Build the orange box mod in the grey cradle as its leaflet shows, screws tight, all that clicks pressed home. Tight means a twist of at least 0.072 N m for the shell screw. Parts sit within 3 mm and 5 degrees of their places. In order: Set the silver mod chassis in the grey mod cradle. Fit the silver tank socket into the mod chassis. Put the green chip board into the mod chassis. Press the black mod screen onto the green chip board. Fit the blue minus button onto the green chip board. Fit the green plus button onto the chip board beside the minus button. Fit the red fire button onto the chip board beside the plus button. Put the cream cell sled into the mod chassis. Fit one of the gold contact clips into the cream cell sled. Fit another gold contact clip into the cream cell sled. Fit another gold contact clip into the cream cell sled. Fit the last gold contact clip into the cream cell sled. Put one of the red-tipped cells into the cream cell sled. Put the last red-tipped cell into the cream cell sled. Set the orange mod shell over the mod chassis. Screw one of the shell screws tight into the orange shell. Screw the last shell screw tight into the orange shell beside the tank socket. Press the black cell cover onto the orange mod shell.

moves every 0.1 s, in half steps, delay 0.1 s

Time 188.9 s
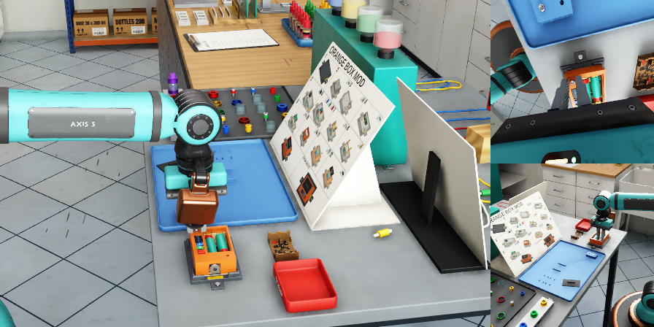C528 R476685526500600500593500536014

R497498500501356498500
R497498500500356500500
R497498500500354500500
R497498500500354500500
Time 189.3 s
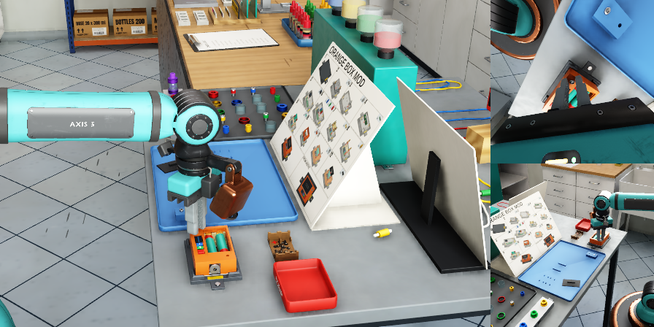C528 R476685526500600500536500593014

R498498499501356498500
R498498499501356498500
R498498499501356498500
R497498500500356500500
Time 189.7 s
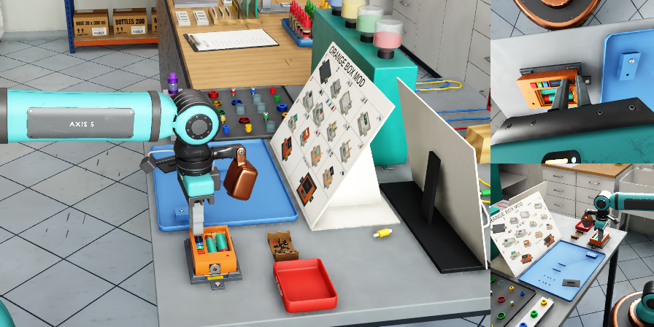C528 R476685526500600500464500593014

R497498500500356500500
R498498499500356500500
R498498499500356500500
R498498499500356500500
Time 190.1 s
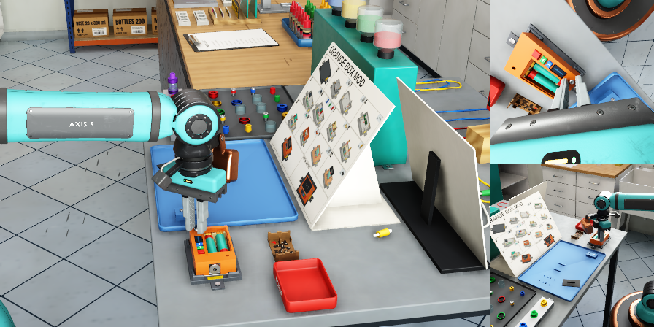C528 R476685526500600500403500526014

R498498499500354500500
R498498499500354500500
R498498499500356500500
R499498502500356500500
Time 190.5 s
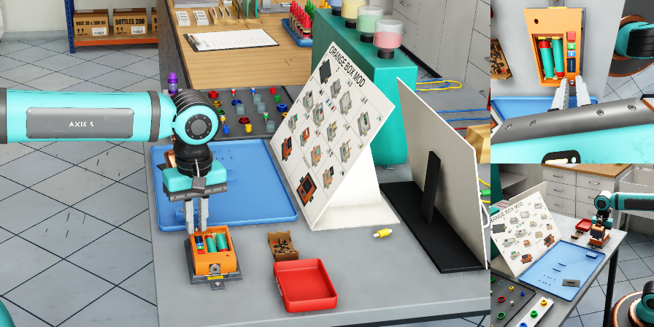C528 R476685526500600500416500445014

R499498502500356500500
R499498502500360500500
R498498499500378500500
R498498499500404500486
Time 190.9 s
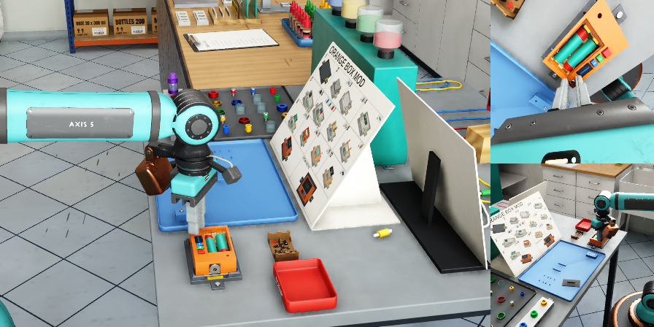C528 R476685526500600500473500404014

R498498499500442500500
R498498499500472500500
hold
hold
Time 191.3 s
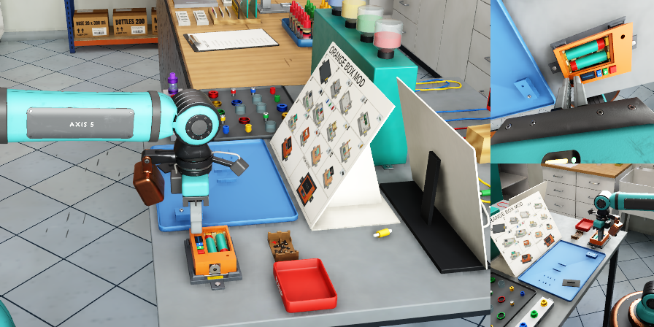C528 R476685526500600501507501400007

hold
R498498499500524500500
R498500499500550500500
R498500499500588500500
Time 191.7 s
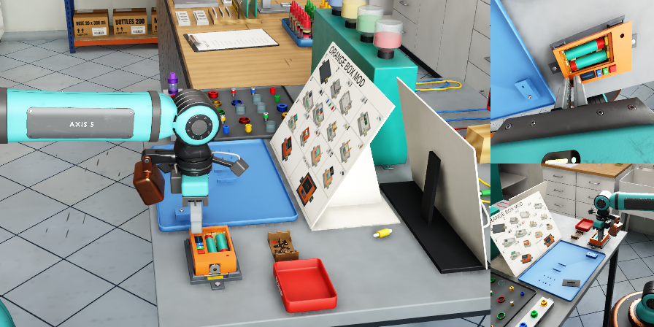C528 R476685526500600501501501400007

R498500499500616500500
R498500499500634500500
R497500500500642500500
R497500500500644500500
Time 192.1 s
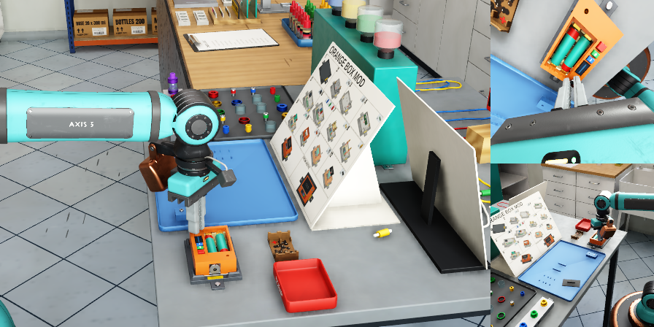C528 R476685526500600500432500427007

R497500500500644500500
R497500500500644500500
R497500500500644500500
R497500500500644500500
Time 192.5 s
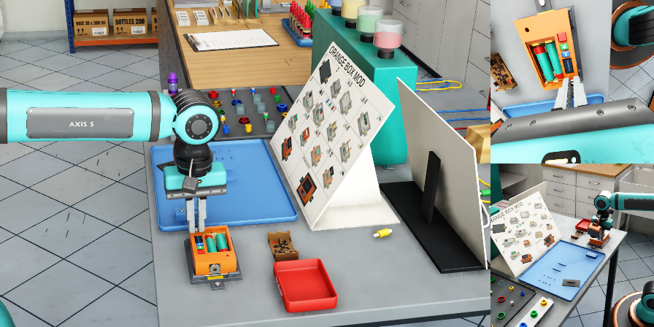C528 R476685526500600500400500502007

R497500500500644500500
R497500500500646500500
R497500500500646500500
R497500500500644500500
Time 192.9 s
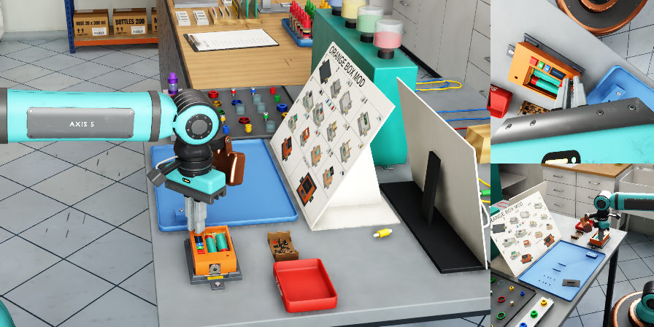C528 R476685526500600500435500576007

R497500500500644500500
R497500500500644500500
R497500500500644500500
R499500502500644500500
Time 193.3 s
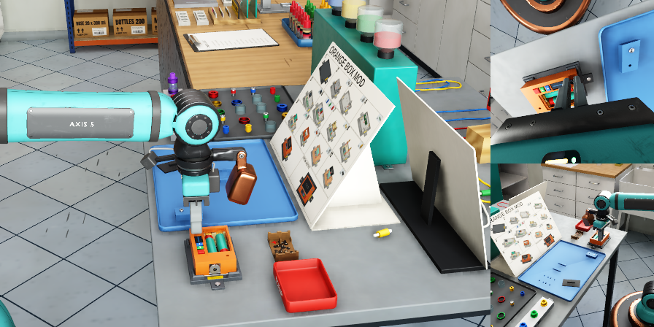C528 R476685526500600500512500599007

R499500502500644500500
R499500502500644500500
R500500500500646500500
R498500499500646500500
